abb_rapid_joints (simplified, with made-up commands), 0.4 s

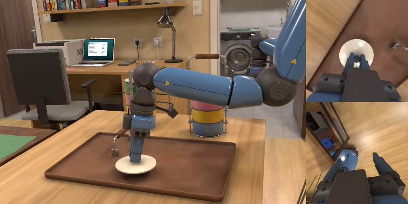R joints 20 -1 110 0 -109 -20, 400 -331 69, 0 0 -100, 0 -100 0, 94. L joints 21 15 87 -4 -91 18, 533 404 56, 16 13 -98, 64 -77 0, 21. Torso joints 673. Base. Camera 28 1068 436, 53 -81 -27, -84 -54 -5
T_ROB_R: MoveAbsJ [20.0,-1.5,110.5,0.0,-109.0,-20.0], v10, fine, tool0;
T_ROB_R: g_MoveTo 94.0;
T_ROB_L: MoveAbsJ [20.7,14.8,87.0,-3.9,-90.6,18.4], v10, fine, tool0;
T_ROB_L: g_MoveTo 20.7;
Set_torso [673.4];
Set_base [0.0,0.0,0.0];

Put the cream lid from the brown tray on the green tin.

T_ROB_R: MoveAbsJ [20.0,-1.4,110.4,0.0,-109.0,-20.0], v10, fine, tool0;
T_ROB_L: MoveAbsJ [17.6,18.0,96.1,-2.3,-102.4,9.5], v300, fine, tool0;
T_ROB_L: g_MoveTo 0.0;
Set_base [0.2,-0.1,0.0];
